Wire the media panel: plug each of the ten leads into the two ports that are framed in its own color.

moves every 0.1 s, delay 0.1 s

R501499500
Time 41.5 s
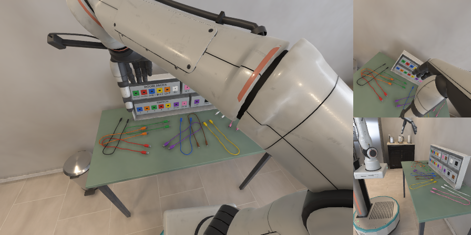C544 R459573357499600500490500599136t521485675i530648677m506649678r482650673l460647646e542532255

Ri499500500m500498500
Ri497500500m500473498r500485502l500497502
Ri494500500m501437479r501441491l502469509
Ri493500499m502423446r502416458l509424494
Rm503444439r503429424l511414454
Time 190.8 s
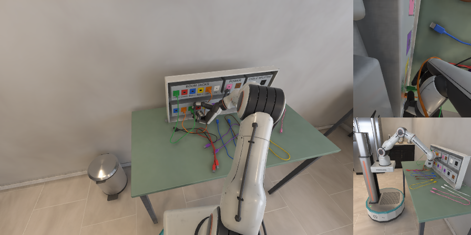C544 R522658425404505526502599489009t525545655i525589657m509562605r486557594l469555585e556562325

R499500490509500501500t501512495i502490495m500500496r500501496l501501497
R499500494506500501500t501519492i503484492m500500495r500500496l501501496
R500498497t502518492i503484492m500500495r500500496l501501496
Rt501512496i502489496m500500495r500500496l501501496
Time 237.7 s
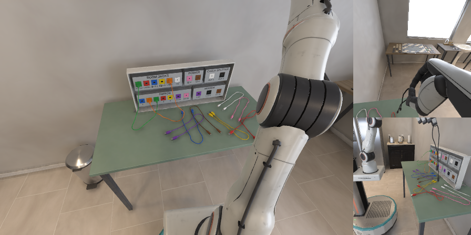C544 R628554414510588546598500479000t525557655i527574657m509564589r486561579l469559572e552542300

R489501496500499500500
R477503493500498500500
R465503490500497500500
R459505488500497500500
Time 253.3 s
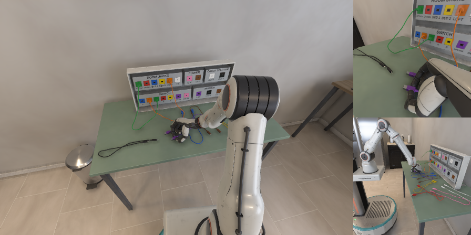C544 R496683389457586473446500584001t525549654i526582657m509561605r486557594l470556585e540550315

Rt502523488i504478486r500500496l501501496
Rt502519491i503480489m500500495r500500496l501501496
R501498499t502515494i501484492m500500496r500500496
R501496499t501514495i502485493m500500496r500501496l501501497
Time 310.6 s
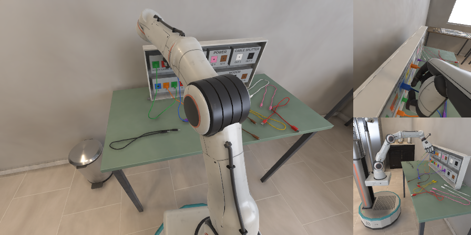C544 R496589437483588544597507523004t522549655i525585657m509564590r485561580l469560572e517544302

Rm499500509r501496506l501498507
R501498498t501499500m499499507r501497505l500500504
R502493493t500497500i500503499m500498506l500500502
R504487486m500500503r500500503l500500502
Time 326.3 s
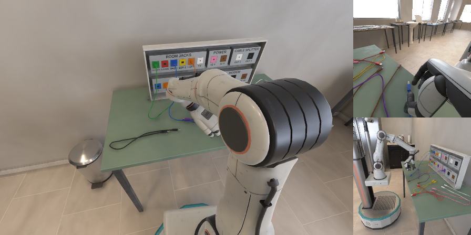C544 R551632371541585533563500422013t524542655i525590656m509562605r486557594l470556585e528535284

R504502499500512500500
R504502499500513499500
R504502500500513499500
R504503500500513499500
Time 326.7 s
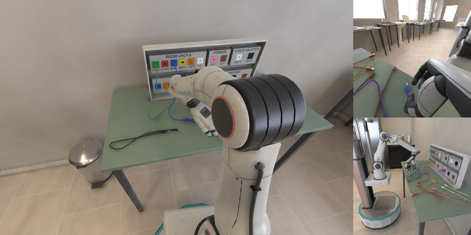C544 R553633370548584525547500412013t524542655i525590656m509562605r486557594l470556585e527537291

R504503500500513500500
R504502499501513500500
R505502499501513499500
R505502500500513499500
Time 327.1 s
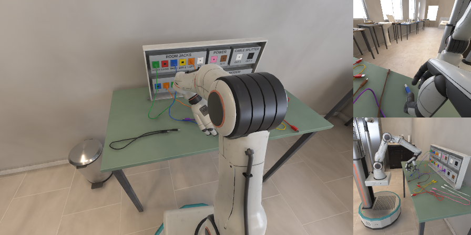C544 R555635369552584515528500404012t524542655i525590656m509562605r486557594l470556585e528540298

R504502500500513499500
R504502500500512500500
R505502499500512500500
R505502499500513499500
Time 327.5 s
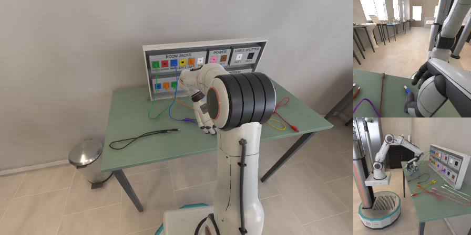C544 R557636369555583504509499400013t524542655i525590656m509562605r486557594l470556585e529544305

R505502500501513499500
R505502500501513499500
R505503499500512500500
R504510499500509500500
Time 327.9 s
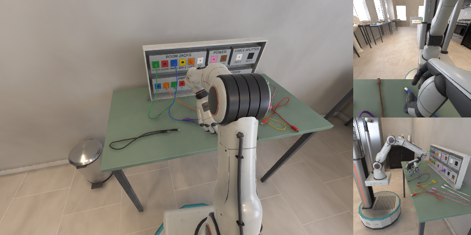C544 R559637368556583493489500401013t524542655i525590656m509562605r486557594l470556585e531547311

R502517499500506500500
R501519499
R501516499
R500508499501500500500
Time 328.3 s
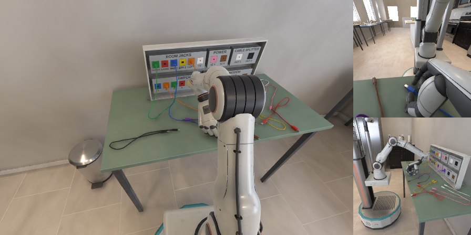C544 R559645368556582490483499401013t524542655i525590656m509562605r486557594l470556585e532550315

R500502499
hold
hold
Rt500507500i500495500
hold
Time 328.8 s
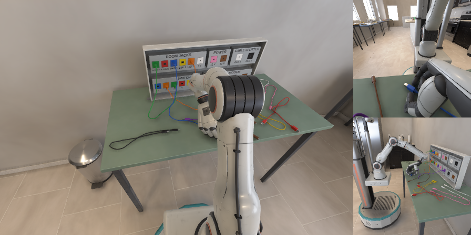C544 R559646368556583490483500401012t524543655i525590656m509562605r486557594l470556585e532550315

hold
Ri501495500
Rt500501500i501495500
Rt500502500i501495500
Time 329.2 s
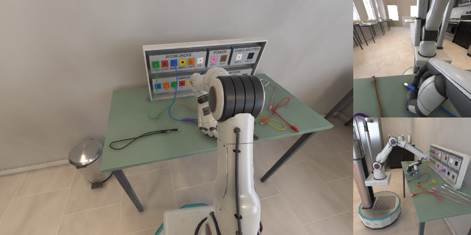C544 R559646368556583490483500401003t524549655i525585657m509562605r486557594l470556585e532550315

Rt500503500i500498500
Rt501508496i501491496m500500498r500500498l501500498
Rt502517490i503482489m500500495r500500496l501500496
Rt504525485i505475483r500500496
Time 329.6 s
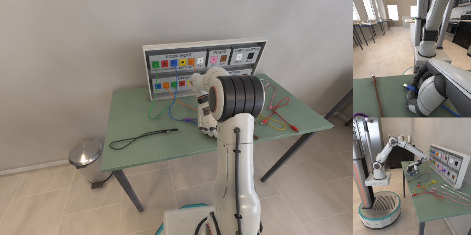C544 R559645368556583490483500401000t524552654i526581657m509562604r486557593l470556584e532550315

Rt504523487i505477485m500500495r500500496l501501496
Rt504525486i505475484m500500496r500500496l501501496
R500499499i505475484m500500496r500501496
R500497499m500500496r500501496l500501497
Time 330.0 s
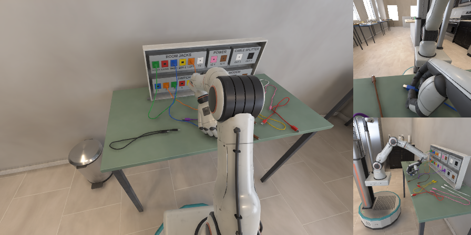C544 R559645368556583490483500401000t524552653i527581656m509562597r486557587l470557578e532550315

R500494499m500500496r500501496l500501497
R500492499m500500496r500501496l500501497
R500490499m500500496r499501496l500501497
R500487499
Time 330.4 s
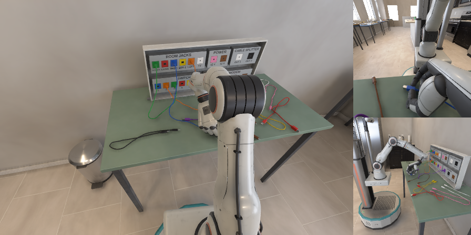C544 R559643368556583491483500401000t523552653i526581657m509562592r486558583l470558575e532549314

R501485500m500501497r499502498l500501498
R501485500
R501486499
R500488499m500501500r500502499
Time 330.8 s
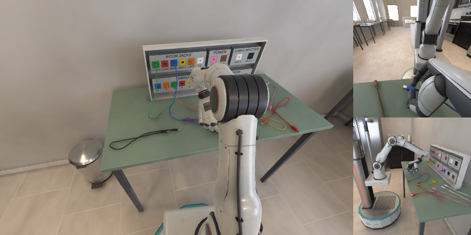C544 R559637368555583491483500401000t523552653i526581657m509563589r485559580l469559572e532548312

R500492499
hold
hold
hold
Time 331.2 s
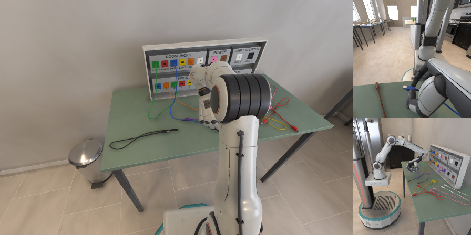C544 R559634368555583491483500401000t523552653i526581657m509564589r486561579l469559572e532547311

R496498499503497502500
R492496498506493504500t506525487
R489495497508491505500
R488495498508489506500
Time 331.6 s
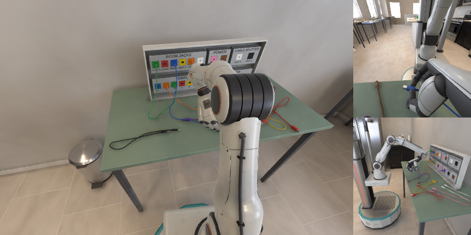C544 R557634368554584497488504401000t523552654i526581657m509564589r486561579l469559572e531545308

R487495498509488507500
R487495498509488508500
R487495498508489508500
R488495498508488507500
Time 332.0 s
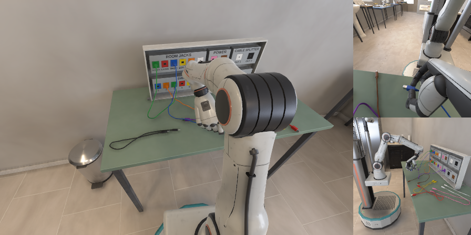C544 R550632369543588518506518402000t523553654i526581657m509564589r486561579l469559572e531537292

R488495498508488507500
R487495498508488508500
R488495499507488508500
R488496499507487507500
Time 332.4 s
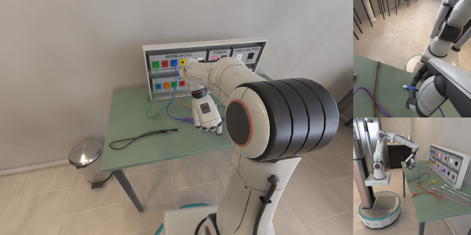C544 R544631370528589536521531407000t523553654i526581657m509564589r486561579l469559572e532534279

R488496500507487507500
R488496499507487507500
R488496499507487507500
R488496499507487507500
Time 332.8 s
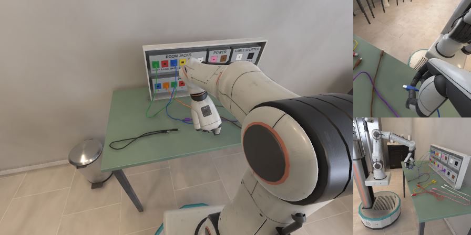C544 R538629371514587548533541415000t523553654i526581657m509564589r486561579l469559572e534532270

R488496500506488507500
R488496501506488507500
R488496501507487507500
R489497500507487507500
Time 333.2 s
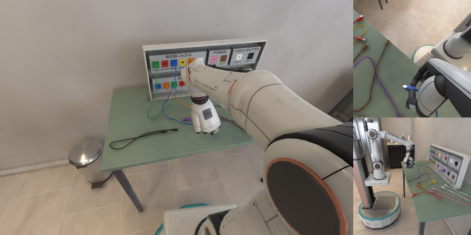C544 R531627372493581558545555429000t523553654i526581657m509564589r486561579l469559572e537532257

R488497500506487507500
R487497501506487508500
R487496502507487508500
R488497502507487507500
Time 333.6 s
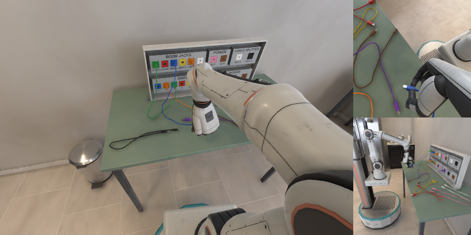C544 R525626372475575562550565442000t523553654i526581657m509564589r486561579l469559572e538532250

R487497501506487508500
R486497501506487508500
R486497502506488508500
R486497503506488508500
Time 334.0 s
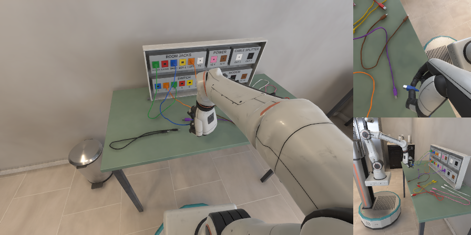C544 R516624373453563561552576461000t523553654i526581657m509564589r486561579l469559572e538534243

R485497503506488509500
R485497502506488509500
R485498503506488510500
R484498503506488510500t507524487i506474482
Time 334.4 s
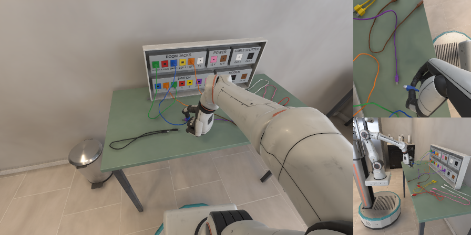C544 R509622375435550556547586478000t523553654i526581657m509564589r486561579l469559572e536534242

R483498503506489511500
R483497504505489511500
R482497504504489512500
R481497504504490512500
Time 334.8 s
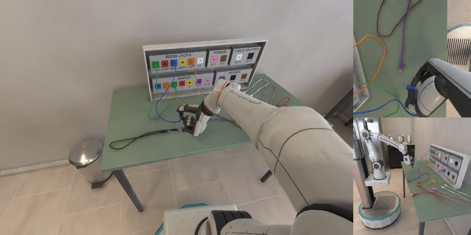C544 R501621376421537549537592490000t525552654i526581656m509564589r486561579l469559572e535533245

R480497504504491513500
R479497504503491514500
R479497505502491514500
R479497507501492514500
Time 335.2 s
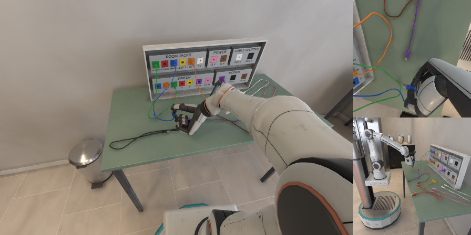C544 R490618377408516537517598500000t527552654i526580656m509564589r486561579l469559572e535532257

R479498515499493513500
R480499525499495510500
R483501536499497506500
R487502542
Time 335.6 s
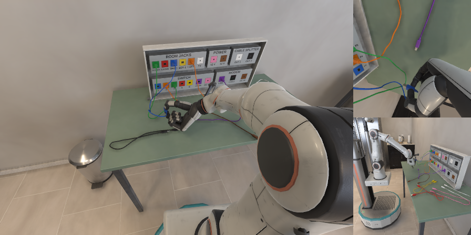C544 R481617385404501528502600501000t527552654i526580656m509564589r486561579l469559572e536533274

R489503545
R490503545t502525486i506475483
R491503543500501501500
R491503542
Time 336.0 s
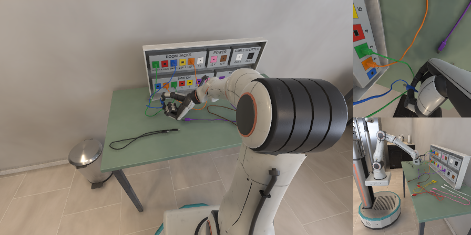C544 R476618404404500527501600500000t527552654i526580656m509564589r486561579l469559572e536537292

R492503537t501527485i505475484
R493502531
R495501524
R496500518
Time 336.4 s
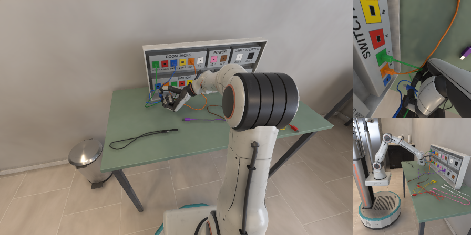C544 R473620419404500527500600500000t526552654i527581657m509564589r486561579l469559572e535543304

R498499509i505473483
R500499502
hold
hold
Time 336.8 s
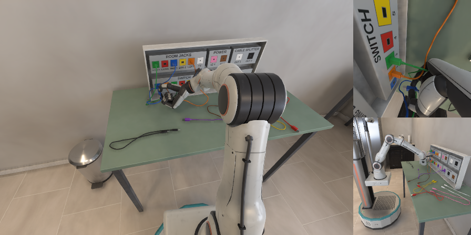C544 R472620423404500527500600500000t524552654i526581657m509564589r486561579l469559572e535544306

hold
R499499505497501499500
R497499510494501498500
R496500511493501498500
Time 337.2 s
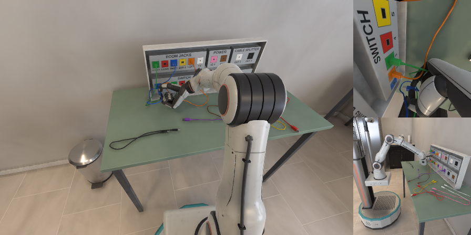C544 R472620425404501529501600497000t524552654i526581657m509564589r486561579l469559572e534545308

R497499511494501498500
R497499510494501498500
R497499509495501498500
R498499507497501499500
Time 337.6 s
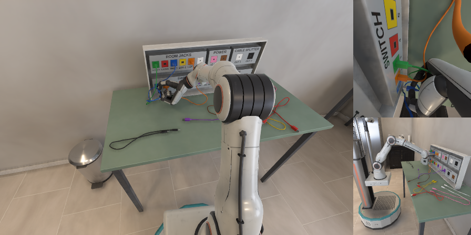C544 R470621430405507530503599487000t524552654i526581657m509564589r486561579l469559572e533548312

R499499506
R499499504
R499499503500499500500
hold
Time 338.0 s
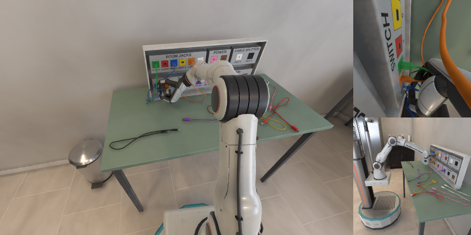C544 R470621432405508531503599486000t524552654i526581657m509564589r486561579l469559572e533549314

hold
hold
hold
R499497500
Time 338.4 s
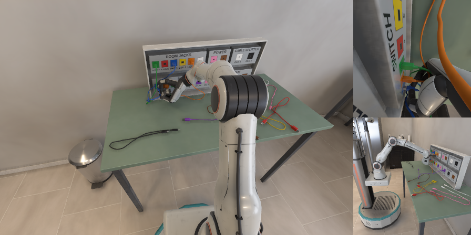C544 R470621433405507531503599486000t524552654i526581657m509564589r486561579l469559572e533549314

R499496501
hold
R499497500
R499497501
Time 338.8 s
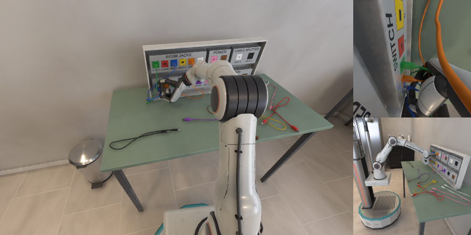C544 R470620433405507531503599486000t524553654i526581658m509564589r486561579l469559572e533549314

R500498501
R500500501
R500501501
R499501501
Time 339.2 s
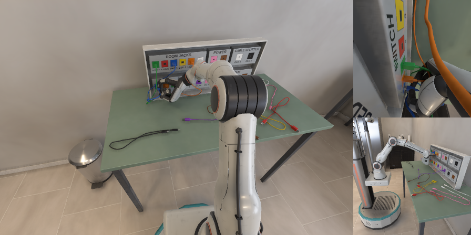C544 R470620433405507531503599486000t523553654i526581658m509564589r486561579l469559572e533550315

R498500500
R497499500
R497497500
R498495500
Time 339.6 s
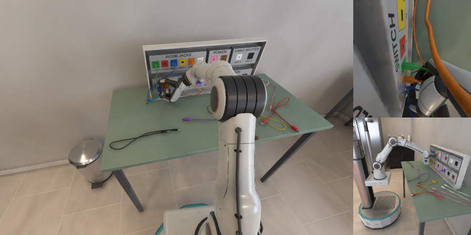C544 R469621434405507531503599486000t523553654i526581658m509564589r486561579l469559572e533550315

R499495499
R500497500
R500499500
hold
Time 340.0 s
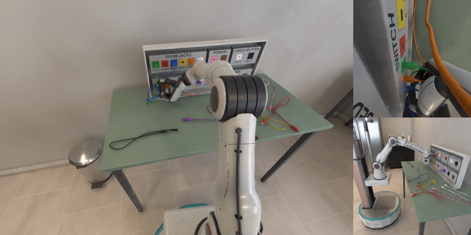C544 R469620434405507532503599486000t523553654i526581658m509564589r486561579l469559572e533550315

hold
hold
hold
Rt506532481i507468477
R500499500t507533480i508468476
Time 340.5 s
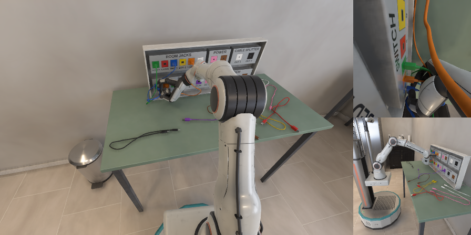C544 R469620434405507532503599486000t523553654i526581658m509564589r486561579l469559572e533550315

Rt505525486i505475483m500499503r500499502l501499502
Rt503508495i502491493m500499508r500499506l501498504
Rt502496500i500504498m500496512r500495510l501497510
Rt501494501i498506499m500498511r500497511l501498506
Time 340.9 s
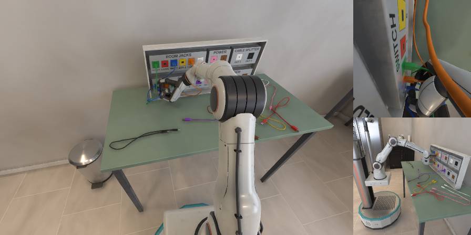C544 R469620434405507531503599486000t524552653i526582656m509562597r486559585l469557577e533550315

R500499499t501493501i498506500m500500509l500499503
Rr500500503l500500502
Rt500499500i499502500r500501502
Rl501500502
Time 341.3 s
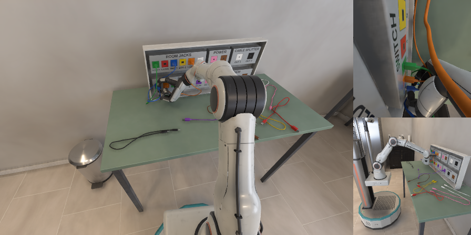C544 R469620434405507531503599486008t524546654i525588657m509561606r486557593l469556582e533550315

R500499495504497500500i500499500l501500502
R500500491508496501500t500501500
R500501489509496502500i500498500l500500502
R500501490508496502500i500498500
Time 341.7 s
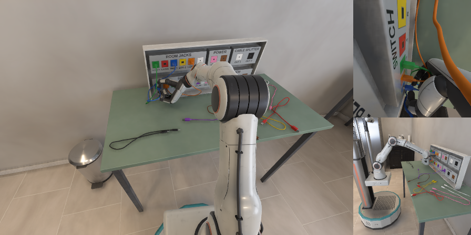C544 R469620431404502528501600495006t524547654i525588657m509561606r486557594l470556584e533548313

R500500494505498501500i500498500
hold
hold
Rt500502500i500497500
Rt500504500i501495500
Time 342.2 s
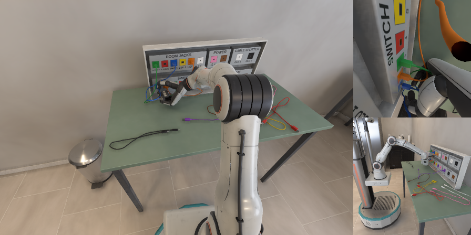C544 R469621430403500526500600500005t524547654i525586657m509561606r486557594l469556585e534548312

Ri501495500
Rt500504500i501494500
Rt500503500i500495500
Rt500503500i500495500
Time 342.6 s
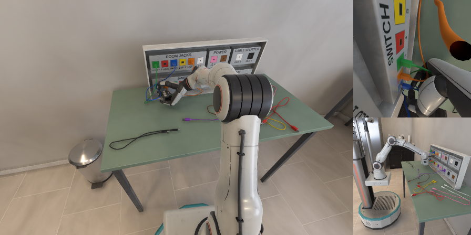C544 R469621430403500526500600500000t524552655i526580657m509562606r486557594l469556585e534548312

Rt500499500i500500499
Rt501509495i502489494m500500498r500500498l501500498
Rt503519490i504481488m500499495r500500496l501500496
Rt504525486i506475484r500500496
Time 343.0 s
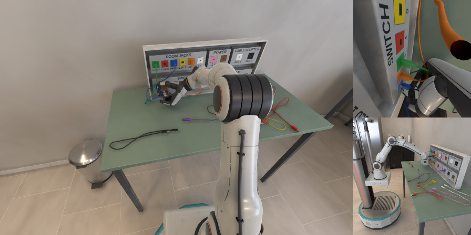C544 R469621430403500526500600500000t524553654i526578656m509561604r486557593l470556584e534548312

Rt504527485i506475484m500500495r500500496l501501496
Rt504530482i506473481m500500495r500500496l501501496
Rt505533479i507471479r500500496
R501500503t505534478i507470478m500500496r500501496l500501497
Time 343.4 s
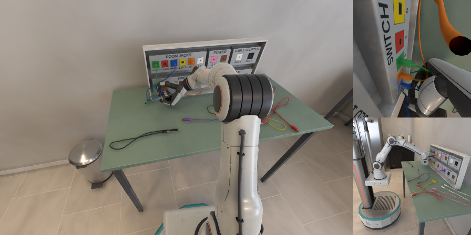C544 R469620429403500526500600500000t525554655i526576656m510561598r486557587l470557578e534548312

R501500506m500500496r500501496l500501497
R500499508m500500496r500501496l500501497
R502497511t506529482m500500496r499501496l500501497
R502495512
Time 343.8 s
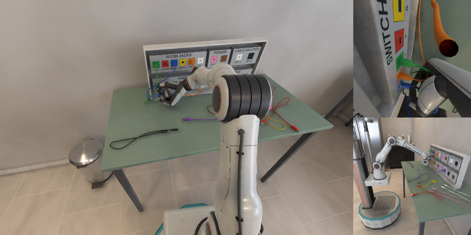C544 R468621430403500526500600499000t524559652i527574654m510561593r486558583l470558575e533548313

R503494514m500502498r499502498l500501498
R504495514
R505498515t506528482m500502498r500502499
R504500516
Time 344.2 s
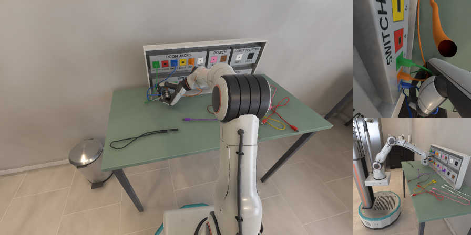C544 R468621431404501527500600498000t524559652i527574654m510563590r486560580l469559572e533548314

R502501516
R501499516
R500496516
R502494516502498500500
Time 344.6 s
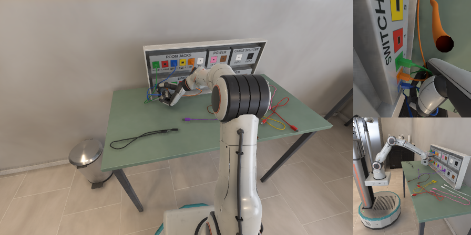C544 R468622431404501528500600498000t523559652i527573653m510564589r486560580l469559572e533548314

R504493517
R504494517
R504496517
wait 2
R503494512
